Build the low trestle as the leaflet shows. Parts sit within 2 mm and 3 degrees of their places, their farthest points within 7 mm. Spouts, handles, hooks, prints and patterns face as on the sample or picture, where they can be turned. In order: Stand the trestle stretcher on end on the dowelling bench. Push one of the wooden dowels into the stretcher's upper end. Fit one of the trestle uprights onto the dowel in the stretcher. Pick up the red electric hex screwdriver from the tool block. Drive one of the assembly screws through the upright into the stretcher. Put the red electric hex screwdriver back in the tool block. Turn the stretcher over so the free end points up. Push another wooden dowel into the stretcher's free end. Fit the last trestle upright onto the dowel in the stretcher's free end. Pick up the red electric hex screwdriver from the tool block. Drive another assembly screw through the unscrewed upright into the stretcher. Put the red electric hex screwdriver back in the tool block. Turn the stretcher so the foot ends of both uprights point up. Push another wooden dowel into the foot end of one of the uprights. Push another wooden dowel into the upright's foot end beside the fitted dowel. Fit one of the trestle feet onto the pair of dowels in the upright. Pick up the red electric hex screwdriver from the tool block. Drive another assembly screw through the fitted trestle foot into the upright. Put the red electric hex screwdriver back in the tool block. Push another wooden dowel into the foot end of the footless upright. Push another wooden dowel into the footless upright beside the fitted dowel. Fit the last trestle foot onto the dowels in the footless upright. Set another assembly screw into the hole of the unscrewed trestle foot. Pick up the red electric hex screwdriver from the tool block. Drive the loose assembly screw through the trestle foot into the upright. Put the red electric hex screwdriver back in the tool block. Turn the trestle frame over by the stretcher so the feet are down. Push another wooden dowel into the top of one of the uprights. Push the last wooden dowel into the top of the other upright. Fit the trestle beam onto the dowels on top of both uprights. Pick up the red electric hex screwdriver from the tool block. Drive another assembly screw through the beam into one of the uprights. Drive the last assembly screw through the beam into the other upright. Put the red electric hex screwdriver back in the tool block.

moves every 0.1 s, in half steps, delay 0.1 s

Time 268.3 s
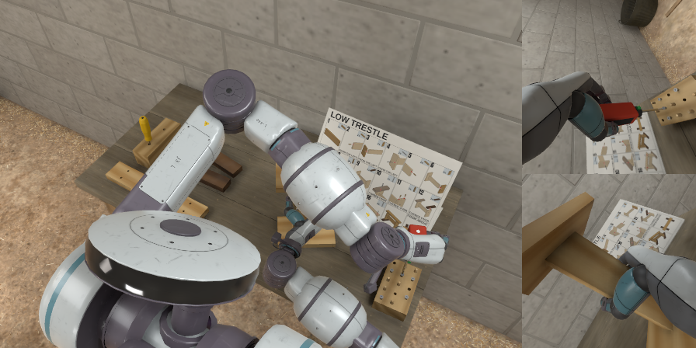C550 R514767452482501598598501518025t522529650i529582652m505567651e577789318 L581746398513570570402501518035t522471653i530416654m505416654e471667440

hold
hold
L500500500
L500502500
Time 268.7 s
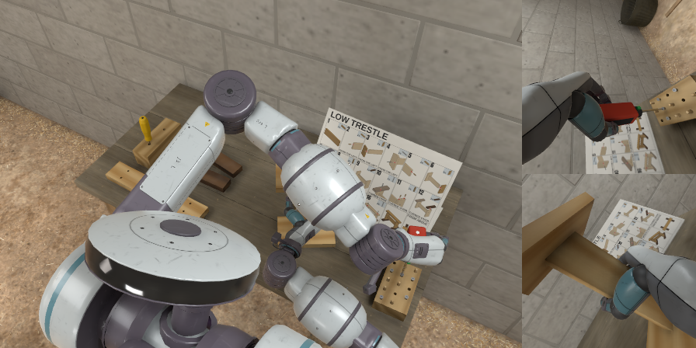C550 R514767452482501598598501518025t522529650i529582652m505567651e577789318 L581746398513570570402501518035t522471653i530416654m505416654e471667440

L500502500
hold
Lt502449479
hold
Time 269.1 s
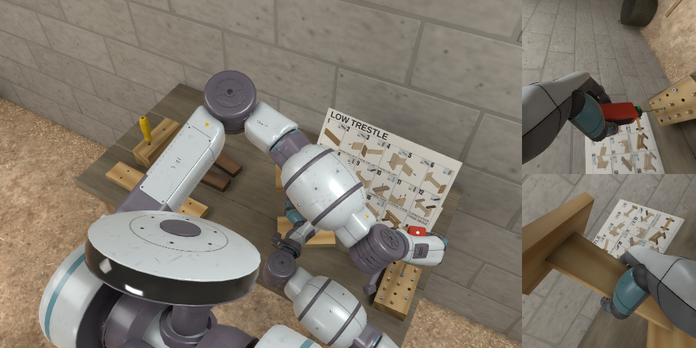C550 R514767452482501598598501518025t522529650i529582652m505567651e577789318 L581747398513570570402501518035t522471653i530416654m505416654e471667440

hold
L500488500
L500474500
L500460500
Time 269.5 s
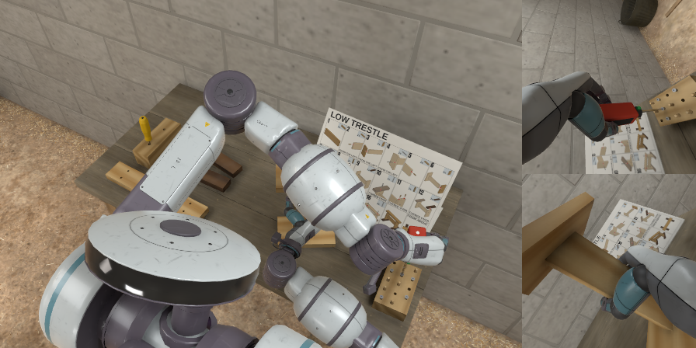C550 R514767452482501598598501518025t522529650i529582652m505567651e577789318 L581745398513570570402501518035t522471653i530416654m505415655e471666440

L500454500
L500452500e489468493
L500450500e490466491
L500452500e489474495
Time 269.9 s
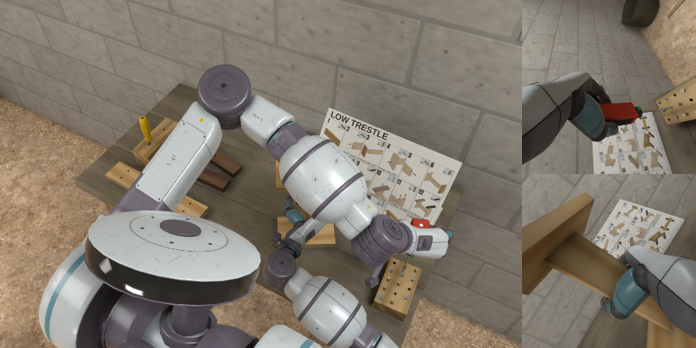C550 R514767452482501598598501518025t522529650i529582652m505567651e577789318 L581736398513570570402500518035t521471653i530416654m505415655e468660439

L500458500e491478496
L500474500
hold
hold
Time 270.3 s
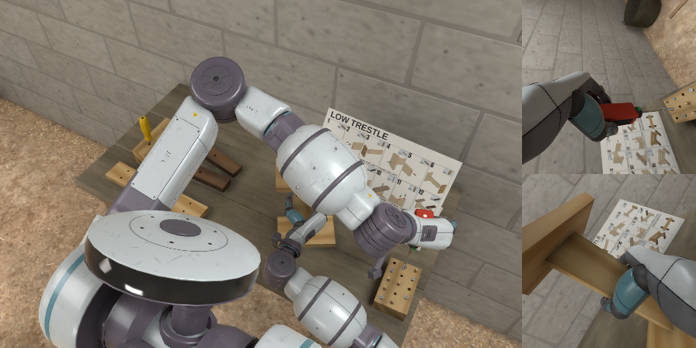C550 R514767452482501598598501518025t522529650i529582652m505567651e577788318 L581729398513570570402500518035t521471653i530416654m505415655e467657439

hold
hold
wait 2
L498480501
L493458504
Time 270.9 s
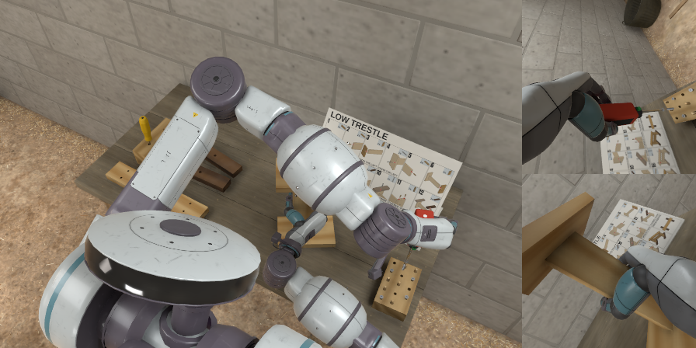C550 R514767452482501598598501518025t522529650i529582652m505567651e577788318 L581726398513570570402500518035t521471653i530416654m505415655e466657439

Rt502543485 L478434513e462464505
L464422522500502500500e442456511
L454412528500504500500e426456515
L450412529e422460516
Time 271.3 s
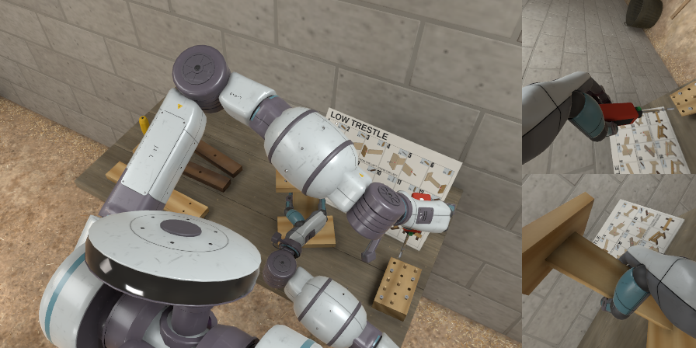C550 R514767452482501598598501518025t521529650i529582652m505567651e577788318 L574712402515570570402501520035t521471653i530416654m505415655e455648441

L451412532500502502500e423462512
L451412532500502502500m501520492e423464510
L452412530500504500500e422466508
L452412530e426476509
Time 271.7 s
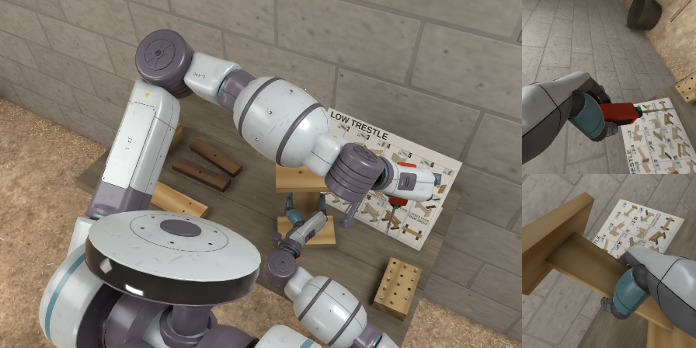C550 R514767452482501598598501518025t521529650i529582652m505567651e577788318 L564693409516570570403500522035t521471653i530416654m505415655e437641444

L449412531501502502500e440506520
L449414531501502502500e441514523
L448420537500502500500e433500513
L441422539500502500500e424490507
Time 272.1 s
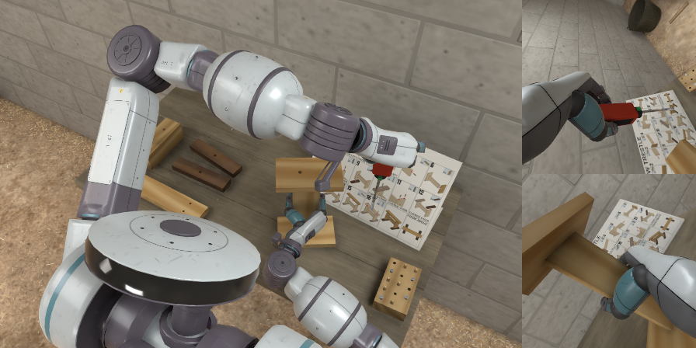C550 R514767452482501598598501518025t521529650i529582652m505567651e577789318 L551673417518570570403500525035t521471653i530416654m505415655e423641448

L431434541500504502500e416496507
L423448545e409506509
L418466552502502500500e405518512
L415478556502504500500e402528514
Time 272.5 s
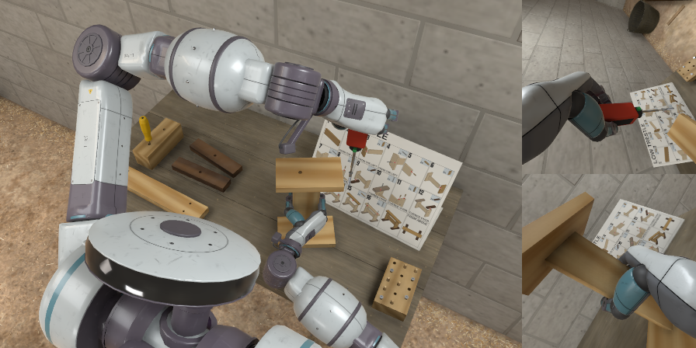C550 R514767452482501598598501518025t521529650i529582652m505567651e577789318 L534663427520569569404499528035t521471653i530416654m505415655e403643450

L413492555e401536511
L413498555500502502500e400538507
L418502550500502502500e407538502
L427504546500502502500e418536499
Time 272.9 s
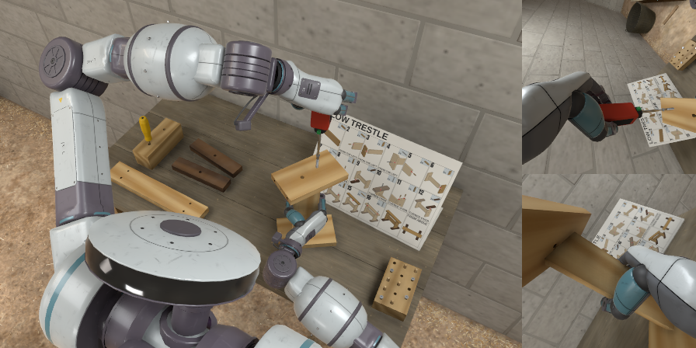C550 R514767452481501598598501519025t521528650i530582652m505567651e577788318 L517662438521569569405499530035t521471653i530416654m505415655e381651452

L456520529
L485528511
L502522499
hold
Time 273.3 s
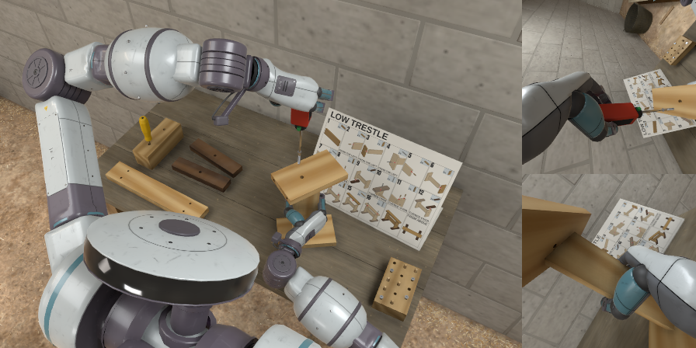C550 R514767452481501598598501519025t521528650i530582652m505567651e577788318 L511667441521569569405499531035t521471653i530416654m505415655e374657452

L500498498
Lt504449479
hold
hold
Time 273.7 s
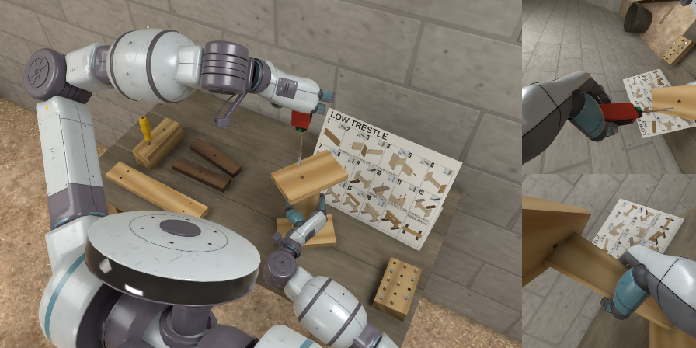C550 R514767452482501598598501518025t521528650i530582652m505567651e577789318 L511667441521570569405498530035t521471653i530416654m505415655e375656452

hold
L502494511500494500500
L506488526500484500500
L511486542500474500500
L514488555500468498500e530476497
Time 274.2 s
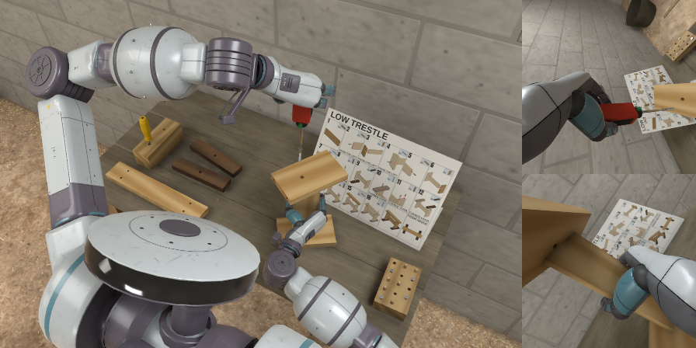C550 R514767452482501598598501518025t521528650i530582652m505567651e577789318 L512666447513570570402498520035t521471653i530416654m505415655e378654452

L517494560500464498500e533476498
L514504561500462500500e539478499
L515520551500462500500e541484502
L512532538500462498500e541488502
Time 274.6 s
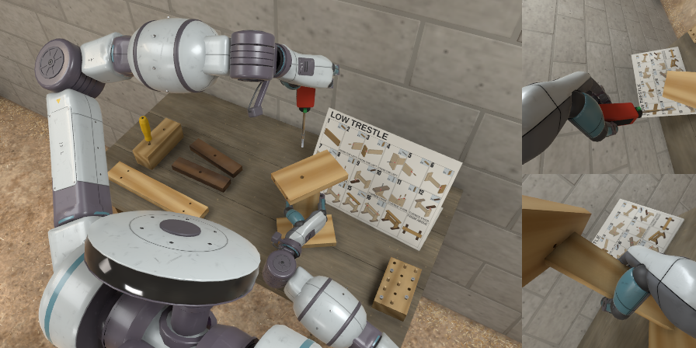C550 R514767452482501598598501518025t521528650i530582652m505567651e576788318 L515667460494571571400499492035t521471653i530416654m505415655e386650452

L508548525502462499500e545492502
L507560514502462499500e549494503
L508568510500462500500e552498506
L508568510500464500500e556500505
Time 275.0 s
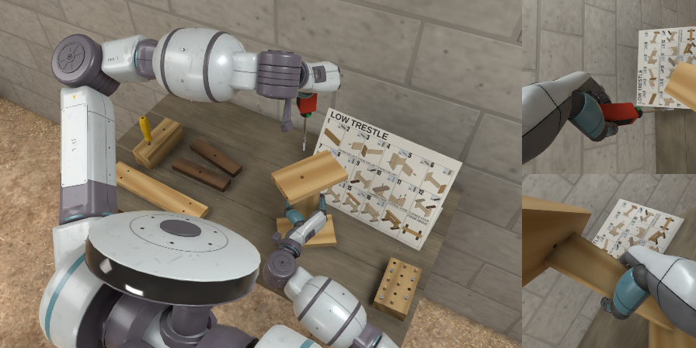C550 R514767452482501598598501518025t521528650i530582652m505567651e577789318 L515679464475571566407500464035t521471653i530416654m505415655e396649453

L508568510502464500500e558504506
L506570510502462499500e560508506
L506576508500462498500e562514507
L506582508500468500500e557524510
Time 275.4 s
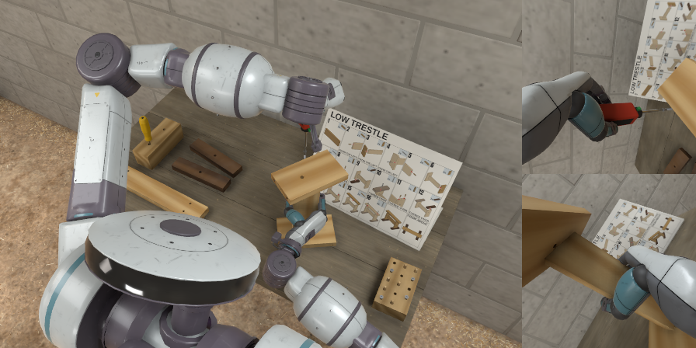C550 R514767452482501598598501518025t521528650i530582652m505567651e576789318 L516695466458571557420501440035t521471653i530416654m505415655e409651454

L506584501500480500500e545530511
L505580497500490500500e528532513
L502572492e520530511
L502564492e514528510
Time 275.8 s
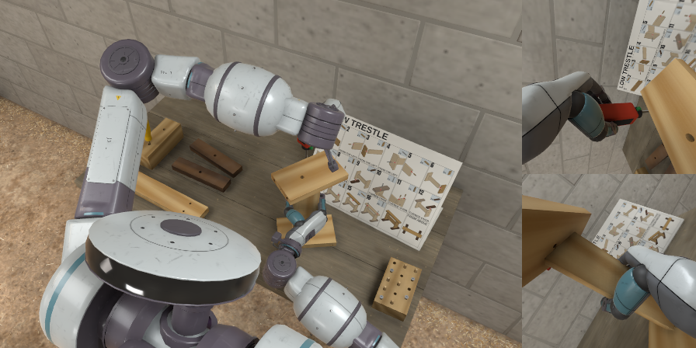C550 R514767452482501598598501518025t521528650i530582652m505567651e577789318 L517715465452571552427501432035t521471653i530416654m505415655e416658457

L504556493500502500500e510524509
L506544493500504500500
L508522494500508500500t505449479
L507506496500510500500
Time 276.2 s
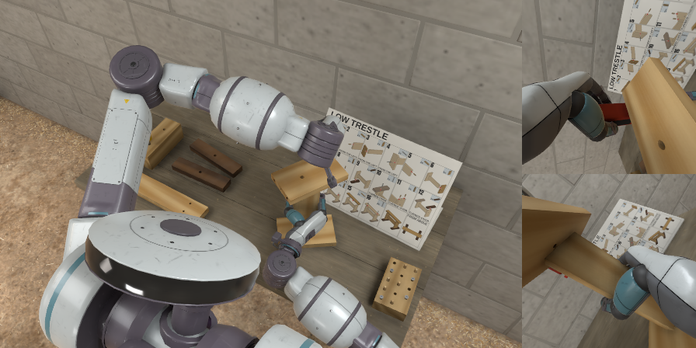C550 R514767452482501598598501518025t521528650i530582652m505567651e577789318 L518723464454570554425501434035t521471653i530416654m505415655e418662458

L507496498498510500500
L507498496498512500500
L509500496500512500500
L507498498500510500500
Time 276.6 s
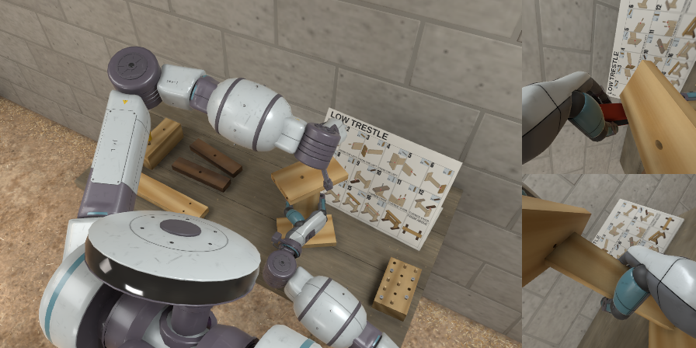C550 R514767452482501598598501518025t521528650i530582652m505567651e577789318 L520723464458571557420501441035t522471653i530416654m505415655e417663459

L507498498500510498500
L507498498500512498500
L507498498500512500500
L507498498500510500500
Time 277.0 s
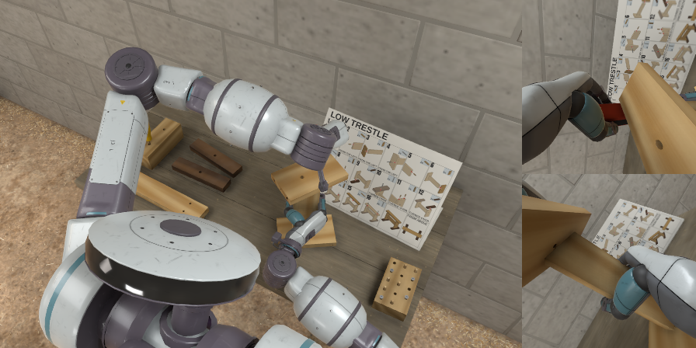C550 R514767452482501598598501518025t521528650i530582652m505567651e577789318 L522723464463571561415501448035t522471653i530416654m505415654e414664459

L509498496500510500500
L509498496500512500500e490496500
L507498496498512500500e488496499
L507498496498510500500
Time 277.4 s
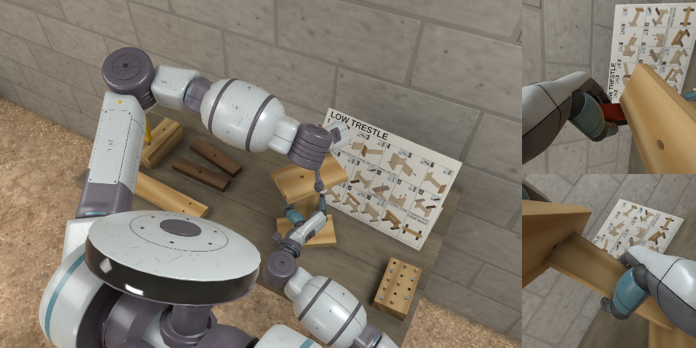C550 R514767452482501598598501518025t521528650i530582652m505567651e577789318 L524723463469571563411501455035t522471653i530416654m505415654e412663459

L507498498500510500500
L507498496500510500500
L507498496500510500500
L507498496499512498500
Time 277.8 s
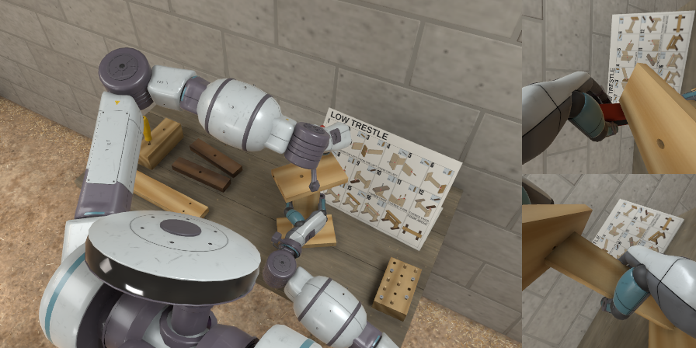C550 R514767452482501598598501518025t521528650i530582652m505567651e577789318 L525723463473570566408501462035t522471653i530416654m505415654e411664460

L507498496499512498500
L505498495500510500500
L505498495500510500500
L507498496500510500500
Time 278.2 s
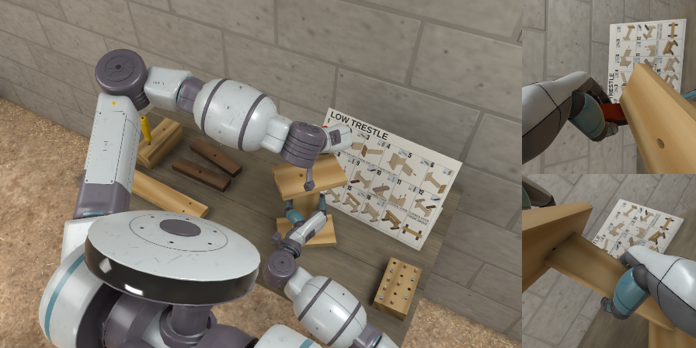C550 R514767452482501598598501518025t521528650i530582652m505567651e577789318 L527723462479571568405501470035t522471653i530416654m505415654e408665460

L505498495500510500500
L506498493498510500500
L506498493498510500500e490498500
L505498495500510500500e492496498
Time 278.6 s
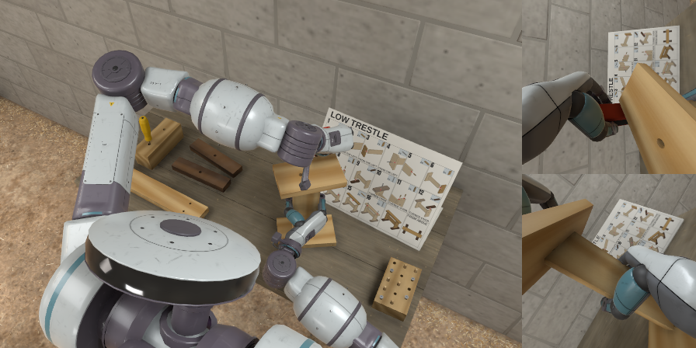C550 R514767452482501598598501518025t521528650i530582652m505567651e577789318 L529723462485571569403501478035t521471653i530416654m505415654e406666460

L505498495500510500500
L505498495498508500500
L505498497498508500500
L505498497500508500500
